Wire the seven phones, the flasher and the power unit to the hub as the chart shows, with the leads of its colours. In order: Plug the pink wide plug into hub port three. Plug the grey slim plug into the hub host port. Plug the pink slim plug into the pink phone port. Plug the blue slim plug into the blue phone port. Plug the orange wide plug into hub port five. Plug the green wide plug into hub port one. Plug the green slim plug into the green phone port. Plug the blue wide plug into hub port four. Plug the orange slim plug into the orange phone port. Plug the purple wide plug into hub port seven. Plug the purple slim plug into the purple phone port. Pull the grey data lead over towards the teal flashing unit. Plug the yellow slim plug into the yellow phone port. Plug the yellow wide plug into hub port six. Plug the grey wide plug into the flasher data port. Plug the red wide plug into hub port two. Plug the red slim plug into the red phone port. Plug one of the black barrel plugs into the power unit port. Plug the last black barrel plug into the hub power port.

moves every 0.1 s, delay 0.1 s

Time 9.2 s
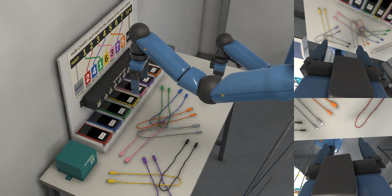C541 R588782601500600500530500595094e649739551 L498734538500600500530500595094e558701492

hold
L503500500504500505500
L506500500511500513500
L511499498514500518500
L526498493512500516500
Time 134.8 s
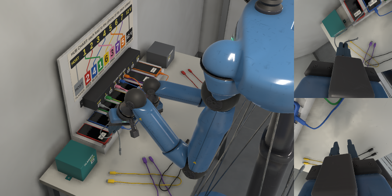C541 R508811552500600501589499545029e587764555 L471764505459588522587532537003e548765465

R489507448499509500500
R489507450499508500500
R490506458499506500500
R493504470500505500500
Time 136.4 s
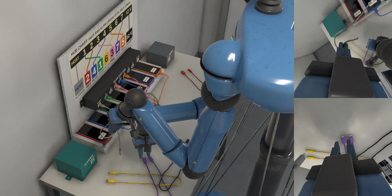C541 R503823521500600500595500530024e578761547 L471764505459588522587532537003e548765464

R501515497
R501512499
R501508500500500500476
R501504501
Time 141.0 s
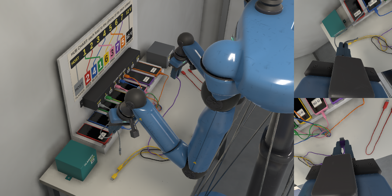C541 R539787620485598515565498576015e599765562 L471764505459588522587532537003e548765464

hold
hold
hold
hold
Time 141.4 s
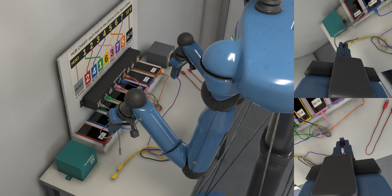C541 R539787620485598515565498576015e599765562 L471764505459588522587532537003e548765464

hold
hold
R494500503499498499500
R486499507499497499500
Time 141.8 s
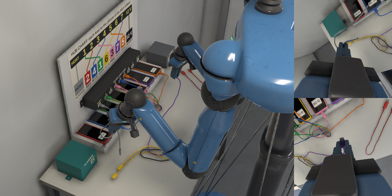C541 R538787620485598514564498576015e598765563 L471764505459588522587532537003e548765464

R475499512500495500500
R464499518501493501500
R458499521499492498500
R457499521497491495500
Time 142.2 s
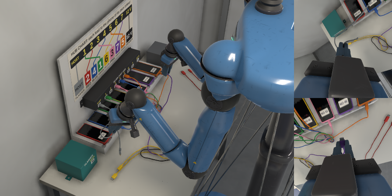C541 R526787626485598513558498581015e591764569 L471764505459588522587532537003e548765464

R457499521494491492500
R459500520492492490500
R463501518494493492500
R469504516497495496500
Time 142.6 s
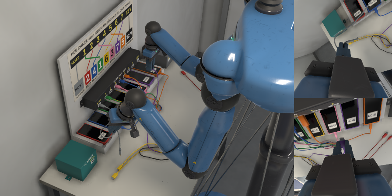C541 R505787637498600501546500589015e566751588 L471764505459588522587532537003e548765464

R475507513499497498500
R481509510
R488508507
R493505504
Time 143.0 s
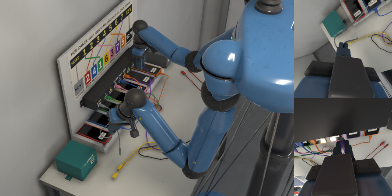C541 R496791641501600500543500590015e559744592 L471764505459588522587532537003e548765464

R497502502
hold
hold
hold
hold
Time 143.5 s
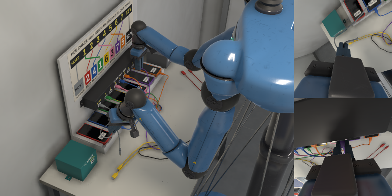C541 R495792642500600500543500590015e557743593 L471764505459588522587532537003e548765464

R497500501
R493500503
R492499504
R492499504
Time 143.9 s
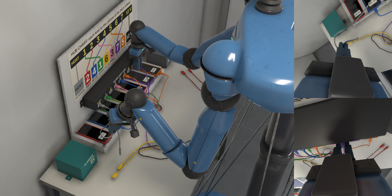C541 R492792643500600500543500590015e555741594 L471764505459588522587532537003e548765464

R492500504
R493500503501500501500
R494500503
hold
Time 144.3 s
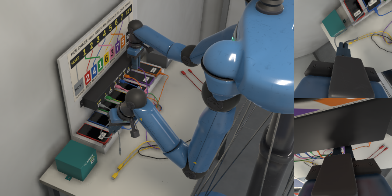C541 R491792644500600500543500590015e554739595 L471764505458588522587532537003e548765464

hold
hold
R494500503501500502500
R491501505501500503500
